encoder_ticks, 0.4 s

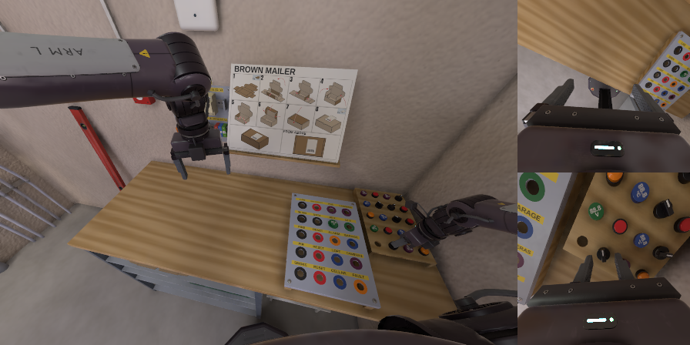R joints 2 102 -49 89 -34 14 -102, 329 -599 93, 17 4 -99, 23 -97 0, 41. L joints 131 14 -120 86 -75 41 157, 513 65 400, 0 0 -100, 0 -100 0, 110. Torso joints 873. Base. Camera 136 -18 738, 71 -13 -69, -18 -98 0
2074,3203,1496,3062,1662,2210,888,41,3539,2204,687,3029,1194,2511,3838,110,873,0,0,2048

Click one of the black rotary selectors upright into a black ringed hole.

2064,3167,1508,3037,1657,2195,871,41,3539,2203,687,3029,1194,2511,3838,110,873,0,0,2048
